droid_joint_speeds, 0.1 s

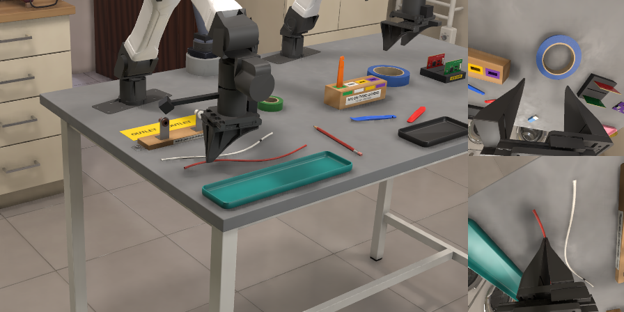R joints -12 34 84 63 89 -82, 443 -427 20, -1 2 -100, -93 36 2, 2. L joints 1 23 79 77 90 -2, 396 295 111, 3 0 -100, 5 100 1, 75. Camera 1415 -1437 644, -61 68 -40, 73 68 4

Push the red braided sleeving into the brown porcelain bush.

[-0.03, 0.00, -0.39, 0.37, 0.02, 0.68, 1.00, 0.00, 0.00, 0.00, 0.00, 0.00, 0.00, 0.00]
